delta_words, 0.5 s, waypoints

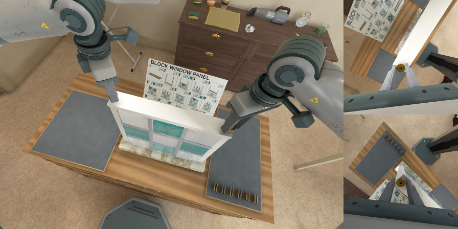R 230 442 212, 0 100 0, -94 0 -35, 39. L -144 439 307, 0 100 0, 42 0 -91, 29. Base. Camera 878, 9 87 48, 100 -10 0

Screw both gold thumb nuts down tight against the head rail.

R near 1 cw 34 close 17 L down 2 ccw 35 open 15 B500500500
